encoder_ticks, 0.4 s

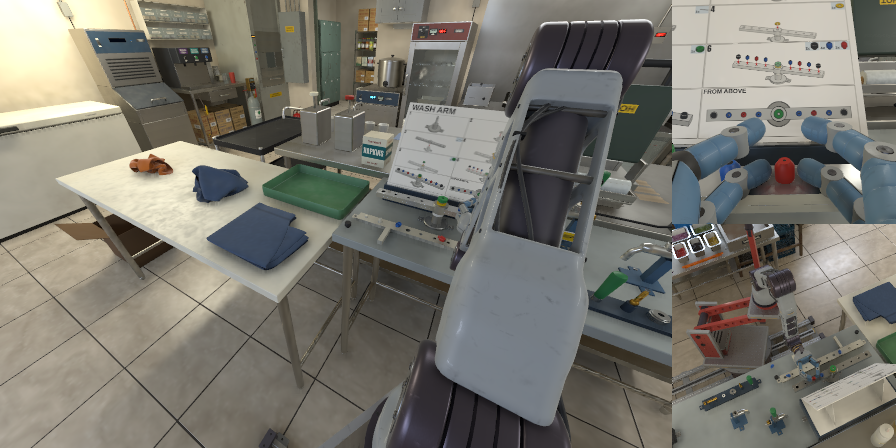R joints 61 45 133 0 -88 90, 596 -552 982, 50 -87 0, -87 -50 0, 27, tips 18 -21 146, 18 21 146, -18 18 145, -18 -18 145. Torso joints 403. Base. Head -31 37. Camera 289 145 1388, 69 -41 -60, -52 -86 0
2739,2558,3559,2044,1047,3072,27,18,-21,146,18,21,146,-18,18,145,-18,-18,145,403,0,0,2048,1695,2467

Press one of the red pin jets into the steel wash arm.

2739,2545,3563,2044,1057,3072,32,18,-24,146,18,24,146,-18,23,146,-18,-24,146,403,0,0,2048,1695,2467
